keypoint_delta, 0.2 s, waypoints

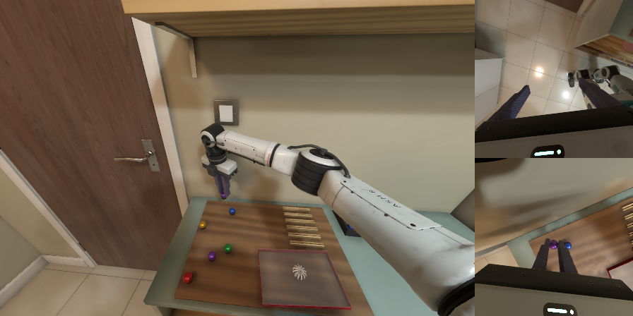R -54 439 489, 8 99 12, 80 1 -60, 21. L -445 333 -47, 0 100 0, 93 0 36, 128. Base. Head -21 30. Camera 529, 0 50 87, 100 0 0

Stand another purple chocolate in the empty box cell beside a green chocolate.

R544488491505500497498500502 L500500500 B500500500 E500500
